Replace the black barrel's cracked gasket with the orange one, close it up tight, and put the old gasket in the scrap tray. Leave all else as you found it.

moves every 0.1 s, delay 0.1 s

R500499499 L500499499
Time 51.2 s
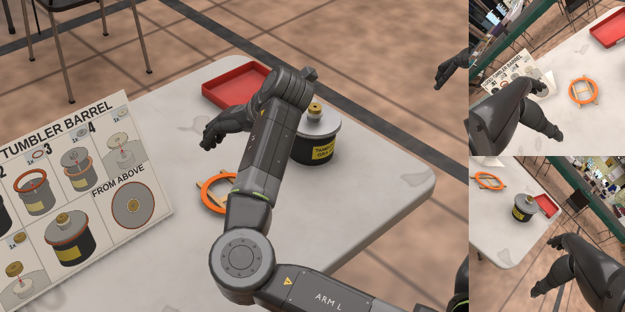C542 R628711544500600500421500561096t515488623i521606624m504606625r487607622l472604602e710655483 L503704485500600500579500439096t515512623i521394624m504394625r487393622l472396602e504686398

B504498497
B514491488
R500499500 B527483476
B539475466
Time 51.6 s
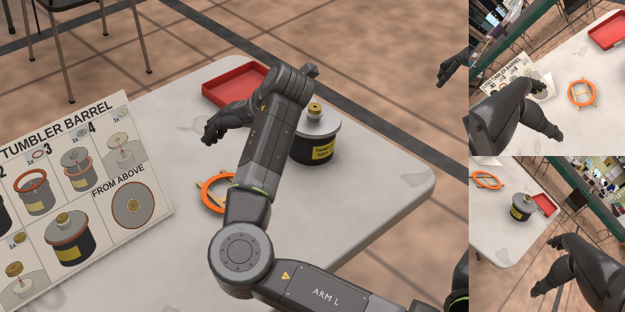C542 R632710548500600500423500563096t515488623i521606624m504606625r487607622l472604602e711655487 L504704493500600500577500437096t515512623i521394624m504394625r487393622l472396602e502685408

B546470460
B549469459
B546470460
B539475466
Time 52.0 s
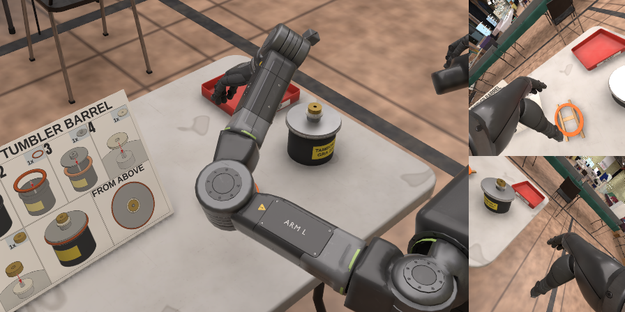C542 R641712571500600499431501572096t515488623i521606624m504606625r487607622l472604602e713655498 L509705531500600499570499428096t515512623i521394624m504394625r487393622l472396602e497685444

B528482476
B515491487
hold
hold
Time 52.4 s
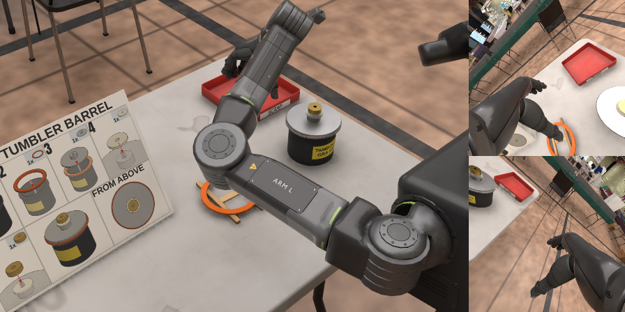C542 R647711578500600499434500575096t515488623i521606624m504606625r487607622l472604602e715655501 L512704544500600499566500425096t515512623i521394624m504394625r487393622l472396602e496685458

hold
hold
hold
hold
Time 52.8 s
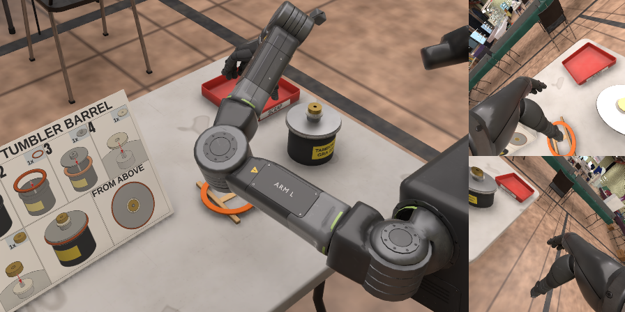C542 R647711577500600500434500575096t515488623i521606624m504606625r487607622l472604602e715655502 L512705544500600499566500425096t515512623i521394624m504394625r487393622l472396602e496686458

hold
hold
hold
hold
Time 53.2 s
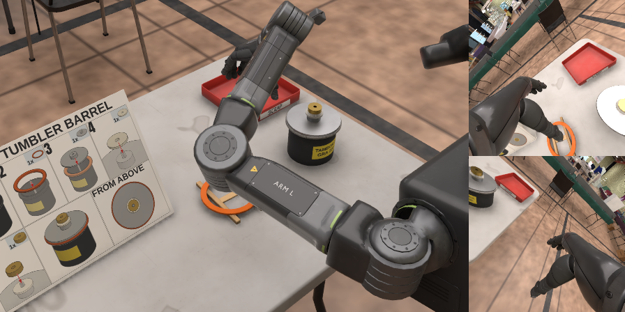C542 R646711577500600500434500575096t515488623i521606624m504606625r487607622l472604602e715655502 L512704543500600500566500425096t515512623i521394624m504394625r487393622l472396602e496685458

hold
hold
Ri501500500r500487501l500497502
Ri502500500m501500500r500460494l502476507
Ri502500500m502500500r502439468l506444494
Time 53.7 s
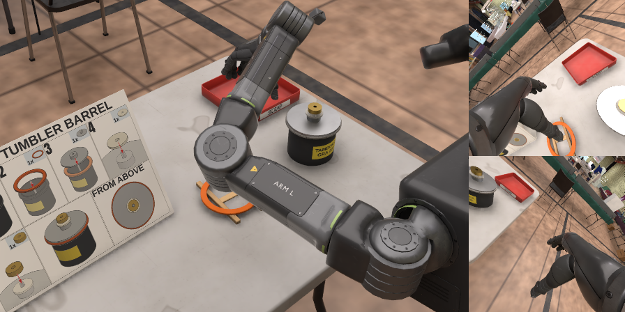C542 R646711577500600500434500575096t515488623i522605624m504606625r487590622l472597606e715655502 L512704543500600500566500425096t515512623i521394624m504394625r487393622l472396602e496686458

Rm502500500r503449451l507439465
Rr502476453l504462454
Rr501495474l501490464
Rl500500488
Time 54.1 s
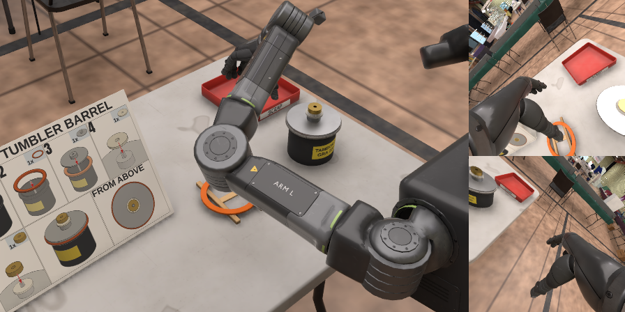C542 R646711577500600500434500575096t515488623i523606624m506606625r490540569l478538565e715655502 L512704543500600500566500425096t515512623i521394624m504394625r487393622l472396602e496686458

Rl501500498
Rl501500498
R500499499498502502500l500501497
R500499500496505505500e503508503
R500500501492509507500l500501499e506514505
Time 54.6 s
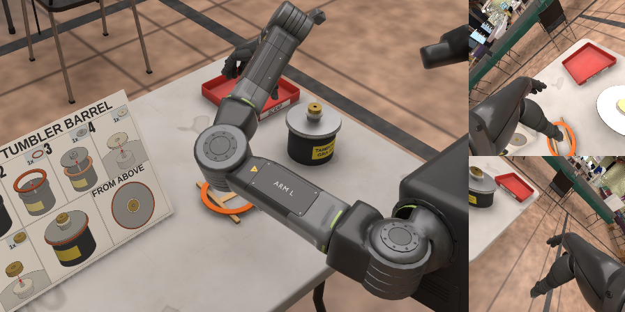C542 R646711577498600498435501576096t515488623i523606624m506606625r490540567l478538560e715656502 L512704543500600500566500425096t515512623i521394624m504394625r487393622l472396602e496685458

R499501502489512510500e506519508
R497502502486514512500e506522511
R494503503483516515500e506527514
R489505503480517516500e505532519
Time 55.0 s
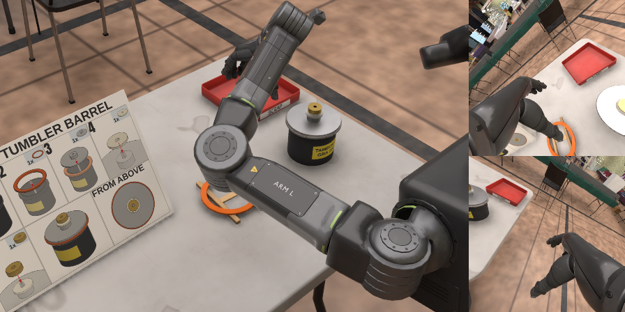C542 R645712578482597483449505586096t515488623i523606624m506606625r490540567l478539560e718664506 L512704543500600500566500425096t515512623i521394624m504394625r487393622l472396602e496685458

R482508503477516515500e501536526
R473511503477513513500e496537533
R465513501479508510500e490536537
R456515499482503506500e484534541
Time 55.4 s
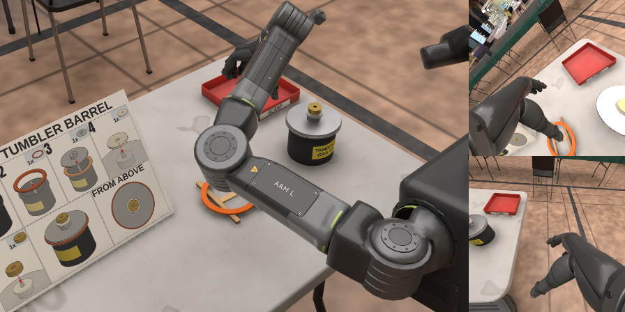C542 R636716579458582461464524590096t515488623i523606624m506606625r490540567l478539560e717679518 L512704543500600500566500425096t515512623i521394624m504394625r487393622l472396602e496685458

R448516496485499503500e477530544
R442514493489496500500e471527547
R438511488492495498500
R435508485495493496500
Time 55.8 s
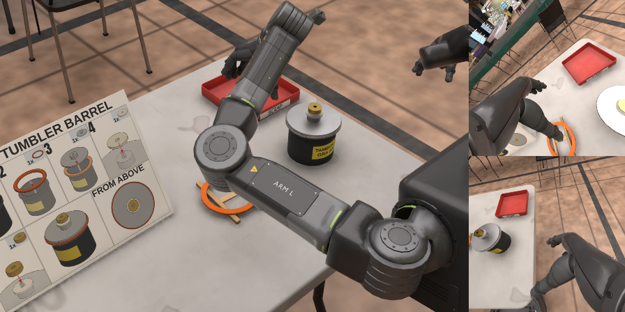C542 R615722577456572445462540583096t515488623i523606624m506606625r490540567l478539560e705690536 L512704544500600500566500425096t515512623i521394624m504394625r487393622l472396602e496685458

R435506482497493494500e454511543
R436502480500493493500e450502539
R437497477503493493500e447495535
R440496475505494492500e443492531
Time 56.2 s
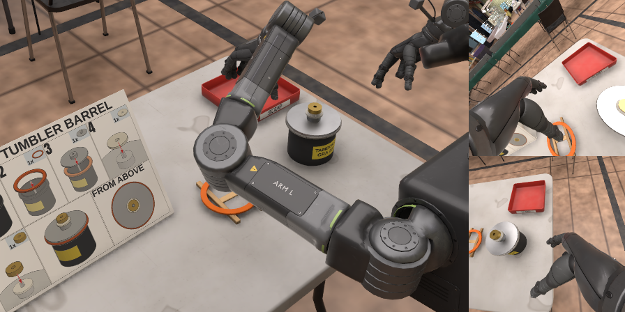C542 R590724570468573439457546578096t515488623i523606624m506606625r490540567l478539560e686692552 L512704544500600500566500425096t515512623i521394624m504394625r487393622l472396602e496685458

R444494475508495491500e442486526
R450492477511496490500e443480520
R456491478513497490500e446476514
R461489481516498491500e448472508
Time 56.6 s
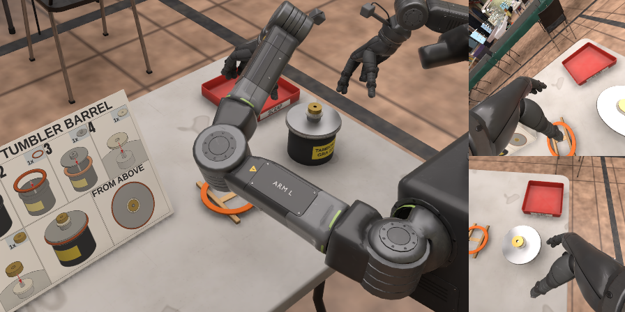C542 R568722561482583446458543580096t515488623i523606624m506606625r490540567l478539560e663685561 L512705543500600500566500425096t515512623i521394624m504394625r487393622l472396602e496686458

R467488485518499491500e451470503
R472487489520499492500e457473500
R477487493520500493500e462475497
R480486495520501495500e466474494
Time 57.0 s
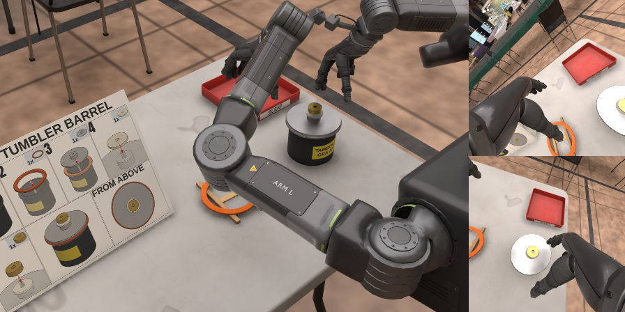C542 R556719557494595469461527588096t515488623i523606624m506606625r490540567l478539560e645673561 L512705543500600500566500425096t515512623i521394624m504394625r487393622l472396602e496686458

R483484496518501496500e471476493
R487486497516501497500e475480492
R490487498513501498500e480485493
R493490499510501499500e486488494
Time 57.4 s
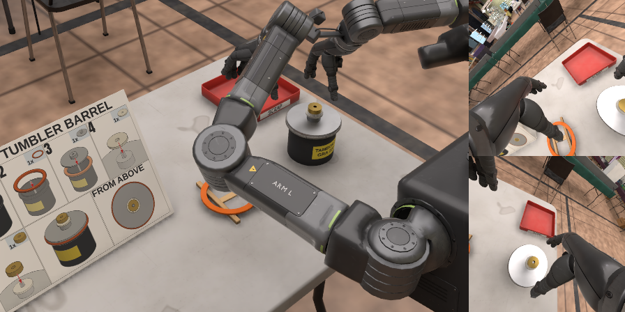C542 R550713557499600492463507593096t515488623i523606624m506606625r490540567l478539560e636665558 L512704543500600500566500425096t515512623i521394624m504394625r487393622l472396602e496685458

R496493499506500499500e492492496
R499497499503500500500
R500498499501500500500
hold
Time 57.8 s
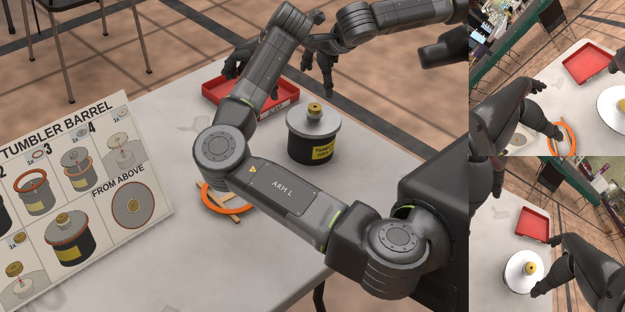C542 R548711558500600500464500593096t515488623i523606624m506606625r490540567l478539560e634662557 L512705543500600500566500425096t515512623i521394624m504394625r487393622l472396602e496685458

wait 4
R501498497
hold
hold
hold
